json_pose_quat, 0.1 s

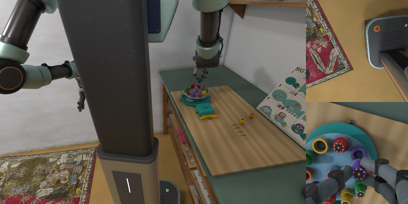R 531 -294 138, 0 -1 -100, 57 -82 1, 9, tips 0 -13 145, 12 13 146, -12 13 146. L 155 282 111, 0 0 -100, -17 -99 0, 126, tips 0 75 145, 12 -74 147, -12 -74 147. Base. Camera -498 -170 608, 83 16 -54, 16 -99 -4
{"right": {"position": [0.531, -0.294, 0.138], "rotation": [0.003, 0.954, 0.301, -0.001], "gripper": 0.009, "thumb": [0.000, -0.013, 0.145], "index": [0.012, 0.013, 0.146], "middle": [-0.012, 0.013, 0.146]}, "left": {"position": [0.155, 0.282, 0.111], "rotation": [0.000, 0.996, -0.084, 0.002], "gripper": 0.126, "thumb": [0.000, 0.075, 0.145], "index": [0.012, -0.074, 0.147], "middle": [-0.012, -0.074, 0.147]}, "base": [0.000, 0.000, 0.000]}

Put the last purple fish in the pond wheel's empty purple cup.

{"right": {"position": [0.533, -0.294, 0.137], "gripper": 0.000, "thumb": [0.000, -0.008, 0.144], "index": [0.012, 0.008, 0.144], "middle": [-0.012, 0.010, 0.145]}, "left": {"position": [0.157, 0.281, 0.111]}, "base": [-0.002, -0.001, 0.000]}
